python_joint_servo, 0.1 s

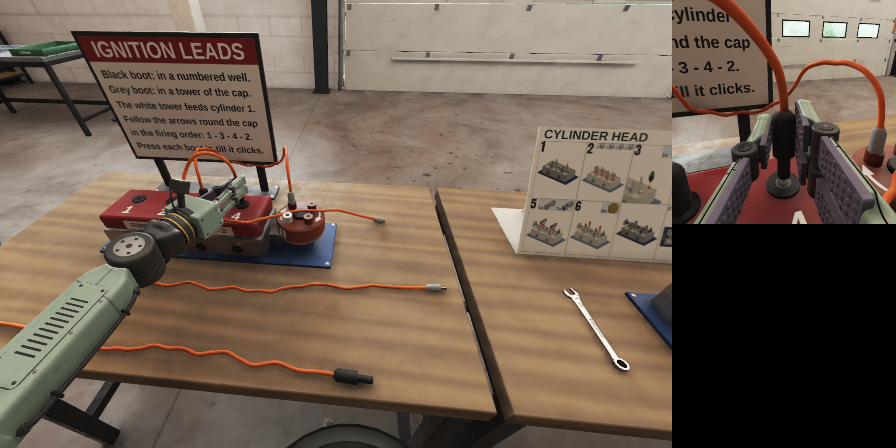R joints -109 87 90 113 11 12 82, 737 294 165, 96 -28 -1, -28 -96 0, 18. Torso joints 563. Base. Camera 240 9 501, 76 8 -65, 11 -99 0
arm.servo_j([-1.911, 1.523, 1.571, 1.978, 0.189, 0.215, 1.426])
arm.gripper.move(0.018)
torso.move(0.563)
base.move(0.000, 0.000, 0.000)

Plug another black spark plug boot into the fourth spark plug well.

arm.servo_j([-1.908, 1.522, 1.580, 1.973, 0.193, 0.218, 1.426])
arm.gripper.move(0.000)
